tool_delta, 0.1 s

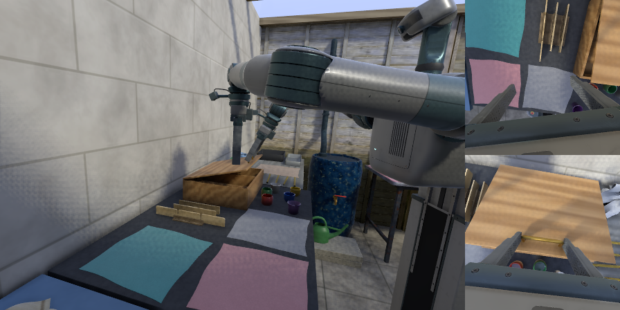R 97 216 1095, -42 90 13, 30 1 95, 97. L 20 151 762, 0 100 0, 3 0 100, 128. Base. Camera 409, 1 19 98, 100 -4 0

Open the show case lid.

R530499480500501500494 L501500501500500500500 B500500500
